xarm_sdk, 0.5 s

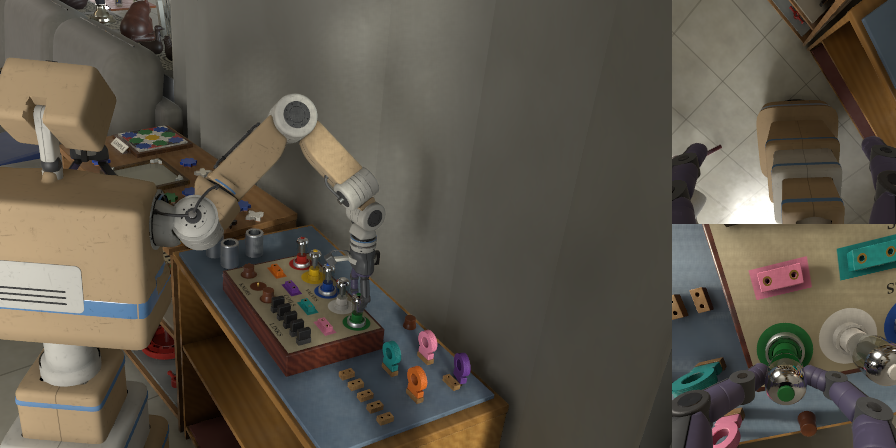R 197 -615 131, 1 -1 -100, 96 29 0, 24, tips 0 -19 144, 0 22 145. L 403 72 255, 0 0 -100, 0 -100 0, 126, tips 0 75 146, 0 -74 147. Base. Camera -1255 -582 1079, 89 2 -46, 5 -100 6
right.set_servo_cartesian([197.3, -614.5, 130.6, 179.8, 0.5, 106.6])
right.set_gripper_position(164)
right.move_thumb(0.0, -19.4, 144.4)
right.move_index(0.0, 21.5, 145.3)
left.set_servo_cartesian([403.1, 71.6, 254.8, 180.0, 0.0, 0.0])
left.set_gripper_position(850)
left.move_thumb(0.0, 74.5, 146.0)
left.move_index(0.0, -74.0, 146.6)
base.move(0.0, 0.0, 0.0)

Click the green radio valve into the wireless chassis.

right.set_servo_cartesian([198.0, -612.7, 126.7, 179.8, 0.1, 106.5])
right.set_gripper_position(64)
right.move_thumb(0.0, 8.7, 130.8)
right.move_index(0.0, -20.1, 122.3)
left.set_servo_cartesian([403.9, 70.2, 254.4, 180.0, 0.1, 0.0])
base.move(-0.2, -0.1, 0.0)
